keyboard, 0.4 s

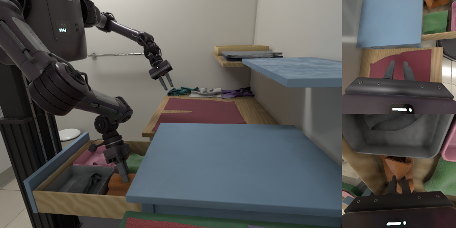R -175 453 620, 33 87 -36, 12 34 93, 12. L -21 211 1028, 39 79 -47, -86 50 12, 24. Base. Camera 510, -1 33 94, 100 4 0

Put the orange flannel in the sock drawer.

R> d4 f15 w16 k2 x3
